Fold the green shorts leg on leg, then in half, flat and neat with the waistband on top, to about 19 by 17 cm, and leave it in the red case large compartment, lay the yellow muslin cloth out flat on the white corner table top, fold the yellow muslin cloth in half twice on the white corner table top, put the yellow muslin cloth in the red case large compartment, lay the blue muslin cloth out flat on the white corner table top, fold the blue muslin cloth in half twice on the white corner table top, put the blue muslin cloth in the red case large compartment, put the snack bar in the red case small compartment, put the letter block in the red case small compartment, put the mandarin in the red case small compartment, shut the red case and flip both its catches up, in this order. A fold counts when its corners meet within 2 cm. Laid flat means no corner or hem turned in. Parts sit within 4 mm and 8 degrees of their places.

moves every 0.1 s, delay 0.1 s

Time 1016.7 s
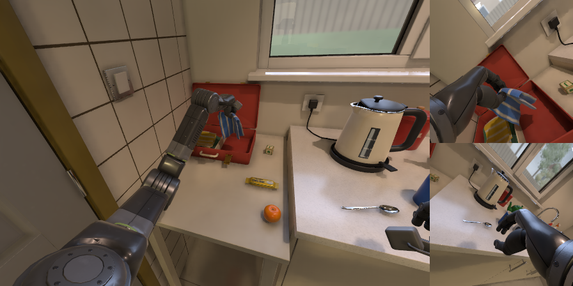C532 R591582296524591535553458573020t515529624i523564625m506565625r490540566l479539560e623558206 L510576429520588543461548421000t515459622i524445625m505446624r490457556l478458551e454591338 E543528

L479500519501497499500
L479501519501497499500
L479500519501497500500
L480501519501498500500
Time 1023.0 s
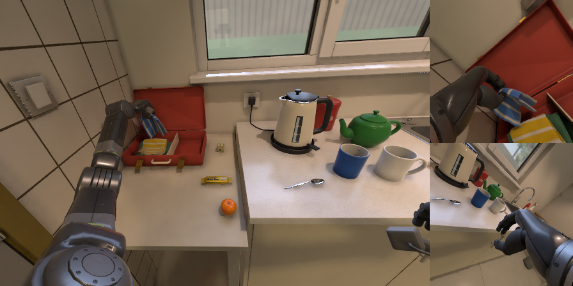C532 R595581297525591534554458573020t515529624i523564625m506565625r490540566l479539560e625557205 L421581453505584554492554416000t515459622i524445625m505446624r490457556l478458551e423580334 E543528

hold
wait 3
L500497496499500500500
L500496493
L500494490498500500500
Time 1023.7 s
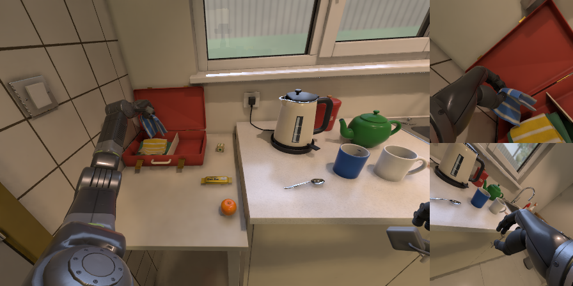C532 R595581297525591534554458573020t515529624i523564625m506565625r490540566l479539560e625557205 L421581452505584553492554416000t515459622i524445625m505446624r490457556l478458551e422580333 E543528

L500494487497500501500
L499493486496500501500
L500493485495500501500
L500493484495500500500
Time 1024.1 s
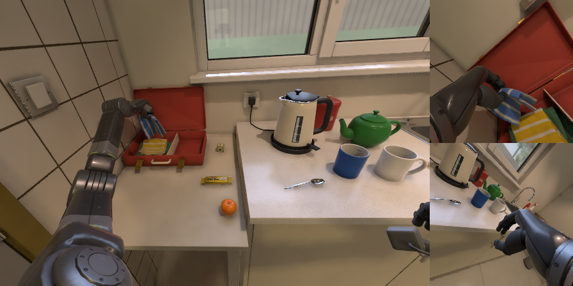C532 R595581297525591534554458573020t515529624i523564625m506565625r490540566l479539560e625557205 L421579447504587549492549413000t515459622i524445625m505446624r490457556l478458551e419580331 E543528

L500494484496500500500
L499496484496500500500
L499497485496500501500
L500497485495500501500
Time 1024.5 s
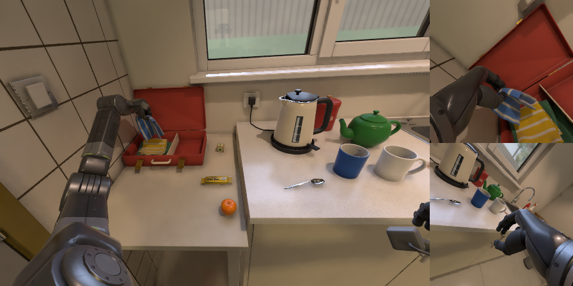C532 R595581297525591534554458573020t515529624i523564625m506565625r490540566l479539560e625557205 L420578441504590544492544411000t515459622i524445625m505446624r490457556l478458551e416581329 E543528

L500497484495500500500
L500498484495500500500
L500499484496500500500
L500499484496500500500
